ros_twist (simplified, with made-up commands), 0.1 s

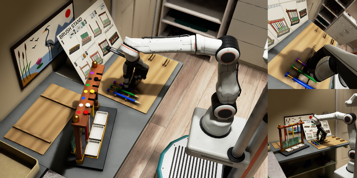R 554 39 949, 7 31 -95, -19 -93 -32, 12, tips 22 51 175, 34 83 177, 9 85 177, -14 57 93, -30 55 83. Base. Camera 295 1187 2159, 13 -67 -73, -96 -26 7

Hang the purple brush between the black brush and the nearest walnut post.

twist: {linear: {x: -0.003, y: -0.001, z: -0.041}, angular: {x: 0.00, y: 0.00, z: 0.00}}
gripper: {position: 0.010}
thumb: {thumb_x: 0.001, thumb_y: 0.052, thumb_z: -0.001}
index: {index_x: 0.003, index_y: -0.034, index_z: -0.002}
middle: {middle_x: 0.003, middle_y: -0.023, middle_z: -0.012}
ring: {ring_x: -0.003, ring_y: -0.003, ring_z: -0.018}
little: {little_x: 0.002, little_y: 0.000, little_z: -0.019}
cmd_vel: {linear: {x: 0.000, y: 0.000}, angular: {z: 0.00}}
